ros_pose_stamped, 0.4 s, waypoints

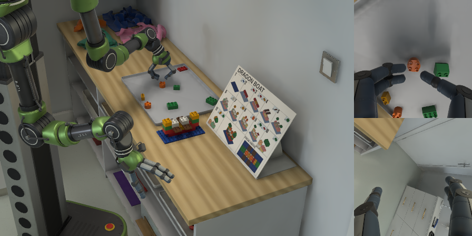R 560 -267 974, 75 -7 -66, 66 -5 75, 126, tips 0 -75 146, 12 74 147, -12 74 147. L 230 653 808, 0 0 -100, 98 21 0, 26, tips 0 22 129, 12 -21 131, -12 -21 131. Base. Camera 1057 -1452 2106, -28 78 -56, 94 33 0
right_pose: {position: {x: 0.5601, y: -0.2674, z: 0.9735}, orientation: {x: 0.670, y: 0.618, z: 0.276, w: 0.304}}
right_gripper: {position: 0.1261}
right_thumb: {thumb_x: 0.0000, thumb_y: -0.0749, thumb_z: 0.1456}
right_index: {index_x: 0.0115, index_y: 0.0737, index_z: 0.1467}
right_middle: {middle_x: -0.0115, middle_y: 0.0737, middle_z: 0.1467}
left_pose: {position: {x: 0.2299, y: 0.6535, z: 0.8084}, orientation: {x: 0.628, y: 0.779, z: -0.001, w: 0.003}}
left_gripper: {position: 0.0257}
left_thumb: {thumb_x: 0.0000, thumb_y: 0.0219, thumb_z: 0.1292}
left_index: {index_x: 0.0115, index_y: -0.0209, index_z: 0.1306}
left_middle: {middle_x: -0.0115, middle_y: -0.0209, middle_z: 0.1307}
base: {forward: 0.0000, left: 0.0000, turn_left: 0.000}

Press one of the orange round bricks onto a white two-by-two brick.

right_pose: {position: {x: 0.5600, y: -0.2671, z: 0.9736}, orientation: {x: 0.670, y: 0.618, z: 0.276, w: 0.305}}
right_index: {index_x: 0.0115, index_y: 0.0736, index_z: 0.1468}
right_middle: {middle_x: -0.0115, middle_y: 0.0736, middle_z: 0.1467}
left_pose: {position: {x: 0.2302, y: 0.6536, z: 0.7841}, orientation: {x: 0.628, y: 0.779, z: 0.000, w: 0.003}}
left_gripper: {position: 0.0261}
left_thumb: {thumb_x: 0.0000, thumb_y: 0.0216, thumb_z: 0.1291}
left_index: {index_x: 0.0115, index_y: -0.0212, index_z: 0.1307}
left_middle: {middle_x: -0.0115, middle_y: -0.0204, middle_z: 0.1307}
